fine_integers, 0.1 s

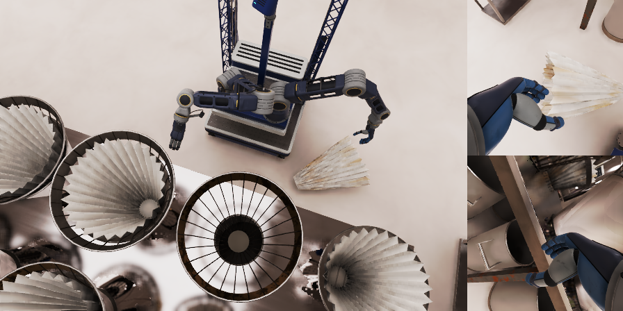R 640 -230 731, 22 -24 -94, 96 21 17, 53, tips 12 6 104, 18 72 105, 4 72 105, -10 72 102. L 165 631 383, 21 -58 -79, -26 -81 53, 51, tips 12 -8 105, 18 -71 105, 3 -71 105, -11 -72 102. Camera 1039 190 1985, -32 -12 -94, -33 94 -1
64028,-22980,73065,17930,21615,-666,5294,1238,640,10434,1799,7188,10534,362,7200,10547,-1044,7247,10220,16533,63144,38298,25043,-2553,3768,5075,1236,-786,10455,1777,-7111,10533,333,-7130,10524,-1058,-7162,10213

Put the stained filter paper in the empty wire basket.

64035,-22969,73060,17931,21612,-669,5308,1271,614,10442,1793,7254,10568,399,7201,10541,-1079,7201,10192,15076,65181,36337,24184,-863,4395,5106,1252,-779,10449,1779,-7067,10525,330,-7113,10521,-1065,-7230,10195
